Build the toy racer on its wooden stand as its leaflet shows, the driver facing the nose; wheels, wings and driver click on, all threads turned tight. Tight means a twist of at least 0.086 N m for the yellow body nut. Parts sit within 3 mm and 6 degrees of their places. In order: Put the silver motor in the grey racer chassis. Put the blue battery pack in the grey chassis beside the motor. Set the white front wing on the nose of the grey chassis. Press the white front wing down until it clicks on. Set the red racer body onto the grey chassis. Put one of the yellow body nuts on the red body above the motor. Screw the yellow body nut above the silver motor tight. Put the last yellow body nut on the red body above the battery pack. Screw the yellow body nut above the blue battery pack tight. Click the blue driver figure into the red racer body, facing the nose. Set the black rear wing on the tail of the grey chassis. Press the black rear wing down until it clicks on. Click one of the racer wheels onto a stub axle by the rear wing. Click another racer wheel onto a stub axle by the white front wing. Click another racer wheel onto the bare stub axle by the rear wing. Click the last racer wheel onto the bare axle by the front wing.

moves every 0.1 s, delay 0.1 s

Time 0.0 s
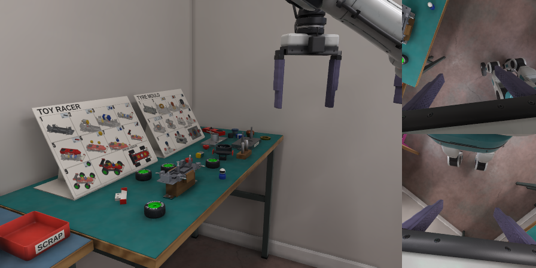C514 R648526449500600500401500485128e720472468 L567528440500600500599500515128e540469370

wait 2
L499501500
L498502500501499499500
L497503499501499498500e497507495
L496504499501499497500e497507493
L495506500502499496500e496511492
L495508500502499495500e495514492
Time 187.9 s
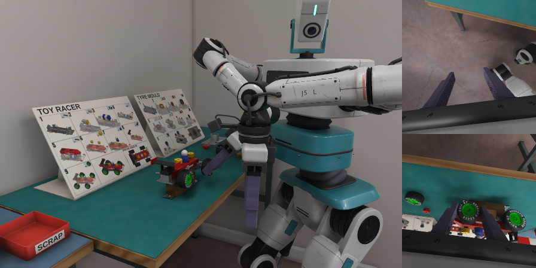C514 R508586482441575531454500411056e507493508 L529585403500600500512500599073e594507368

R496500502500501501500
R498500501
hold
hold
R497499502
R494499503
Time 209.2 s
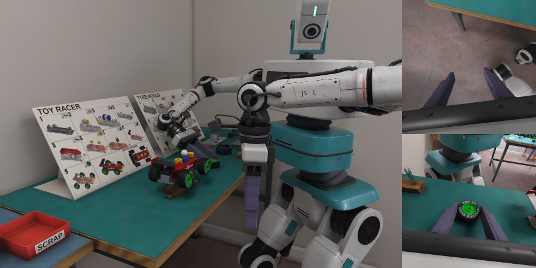C514 R515596531576553462455500411055e509526606 L529585403500600500512500599073e594508368

R500500500500500500490
R500500500500500500490
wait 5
R497484499502502499500e501491502
R492471496505505498500
R480475490512513494500
R469485485519522490500
R464490483522526488500
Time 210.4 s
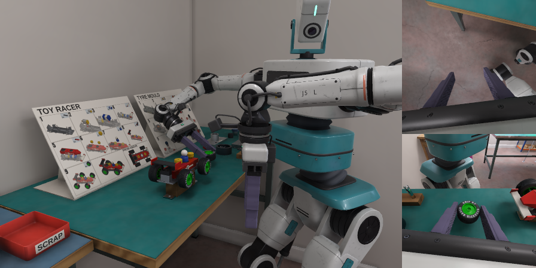C514 R508586528574553458443516419055e509523606 L529585403500600500512500599073e594508368

R464492483523527488500
R465493482523527488500
R466493483523526488500
R468493484522527487500e490489487 Le500499500
R471493484522527487500
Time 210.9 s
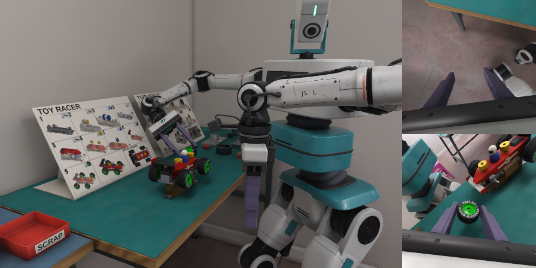C514 R489582519563558448423557471055e503520599 L529585403500600500512500599073e594508368

R475492484521527486500
R480493485520528485500
R483493486519529485500
R486492486518529485500
R490492486517529484500
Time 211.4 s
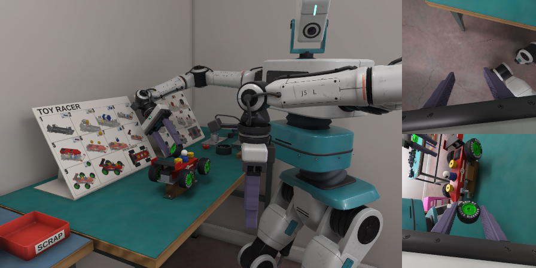C514 R477578510550564442445576535055e500515595 L529585403500600500512500599073e594507368

R494492486516529484500e503486502
R497492487515530484500
R498492487514530484500
R499492488514530484500
R499494489514529484500e504493504
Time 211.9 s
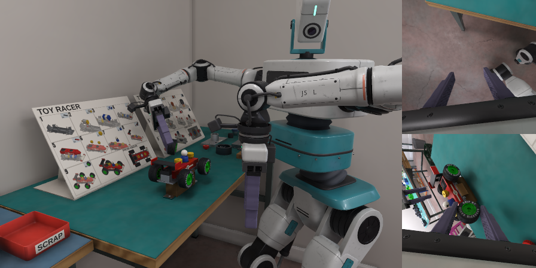C514 R474573503536569437500568574055e501508596 L529585403500600500512500599073e594508368

R499506491512526486500
R500520492509521488500
R500529495505512493500e496511497
R500532499e495517497
R500520501
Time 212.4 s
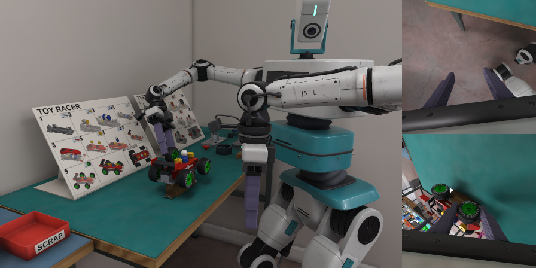C514 R474582499528573438540550577055e501508596 L529585403500600500512500599073e594508368

R500506501
R500500500
hold
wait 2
R501500500501499500500
R502500499
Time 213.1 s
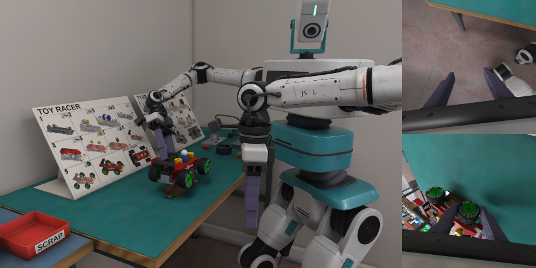C514 R474585499527573437540550577055e501511596 L529585403500600500512500599073e594507368

R503500498
R504500498
R505500498
R505500498
R504500498
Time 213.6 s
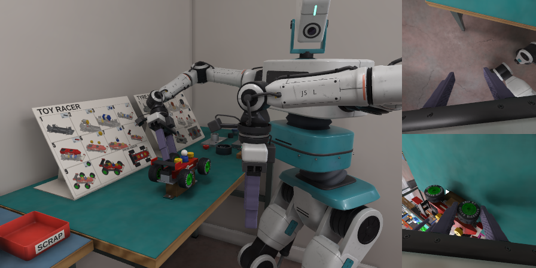C514 R476585498528574438539550577055e501510596 L529585403500600500512500599073e594507368

R504500498
R504500498
hold
R501499499
hold
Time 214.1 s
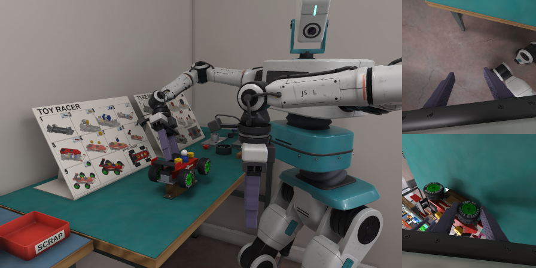C514 R478585497528574438539550577055e501510596 L529585403500600500512500599073e594507368

hold
R503500498
R507500497
R508500496
R509500496
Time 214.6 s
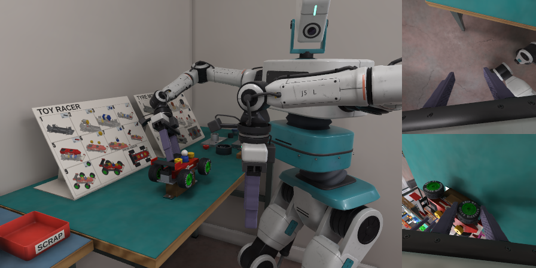C514 R479585496527574438540550577055e501510596 L529585403500600500512500599073e594507368

R512500494499499499500
R515500492
R518500491
R520500490
R520500489
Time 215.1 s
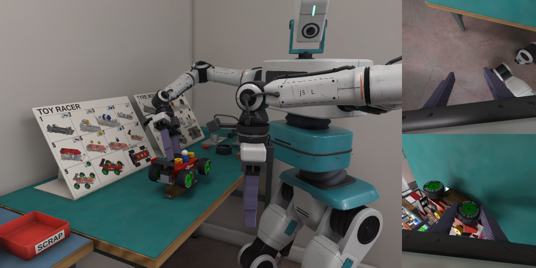C514 R480585496525574438540551576055e502510597 L528585404500600500512500599073e594507368

hold
hold
R520500490
R515500492
R509500495
R504501497
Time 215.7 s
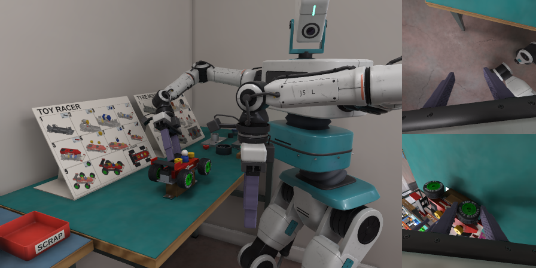C514 R480585496525574438540550577055e502509597 L528585403500600500512500599073e594507368

R499500500
R499500500
R499500500
R499500501 L500500501
hold
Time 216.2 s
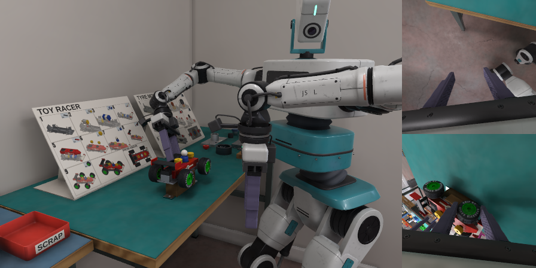C514 R479585496528573438539550577055e501511596 L529585403500600500512500599073e594507368

hold
R500500500
R500500500500500499517
hold
hold
hold
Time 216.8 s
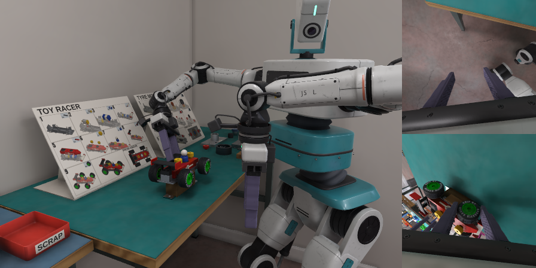C514 R479585496529573438539550577059e501511596 L529585404500600500512500599073e594507368

hold
hold
R498494505
R495484513
R494473514502500501500
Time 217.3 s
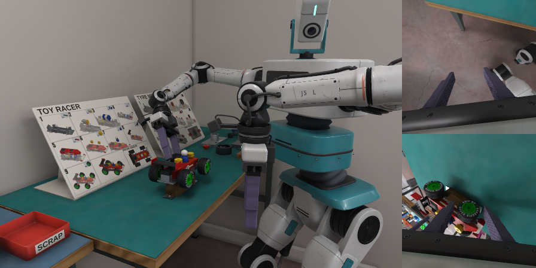C514 R478583498529573438539550577072e501511596 L529585404500600500512500599073e594507368

R498464508504501501500
R506461499509501500500e503475497 L500500499
R515464490515502500500e496464481
R521467484520502500500
R523469483522502500500
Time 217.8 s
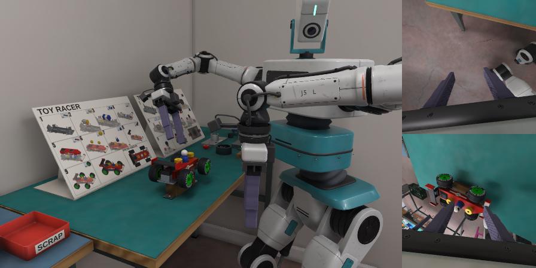C514 R481564498526583451541536584072e503499596 L529585403500600500512500599073e594507368

R523471483523503501500
R523473483523503501500
R519484486518503500500
R512503491511502500500
R506513497506501500500
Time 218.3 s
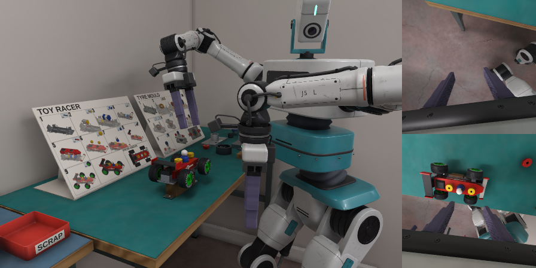C514 R493552490523596485545503589072e502478572 L529585403500600500512500599073e594507368

R502508499
hold
hold
hold
hold
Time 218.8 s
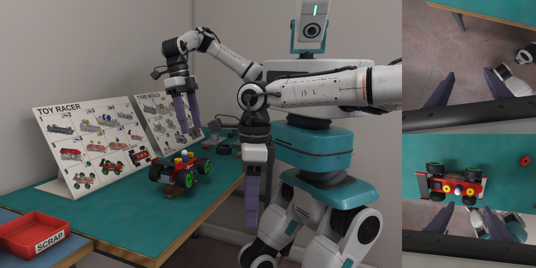C514 R494555489523597488546500589072e501477568 L529585403500600500512500599073e594507368

hold
hold
hold
hold
hold
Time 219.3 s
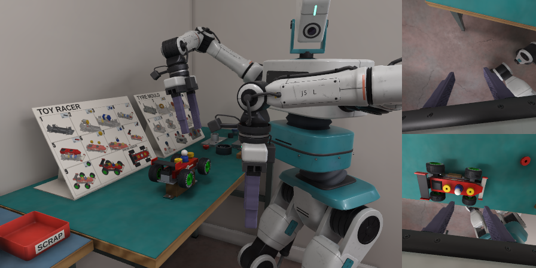C514 R494555489523597488546500589072e501477568 L529585403500600500512500599073e594507368

done
